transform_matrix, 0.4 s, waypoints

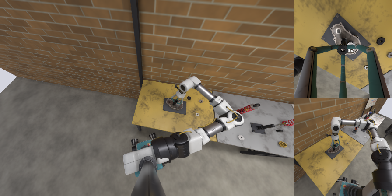R 399 -428 147, 0 0 -100, -32 -95 0, 32, tips 0 -23 199, 19 11 199, -19 11 199. Base. Camera 72 -28 1071, 43 -11 -90, -27 -96 -1
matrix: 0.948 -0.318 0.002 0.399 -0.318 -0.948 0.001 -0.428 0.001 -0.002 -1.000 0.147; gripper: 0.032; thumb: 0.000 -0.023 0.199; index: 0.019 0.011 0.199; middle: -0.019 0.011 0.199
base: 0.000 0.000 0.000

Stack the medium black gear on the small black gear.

matrix: 0.945 -0.327 0.007 0.408 -0.327 -0.945 -0.006 -0.434 0.009 0.003 -1.000 0.144; gripper: 0.018; thumb: 0.000 -0.014 0.197; index: 0.007 0.004 0.195; middle: -0.006 0.003 0.195
base: 0.000 -0.001 0.000
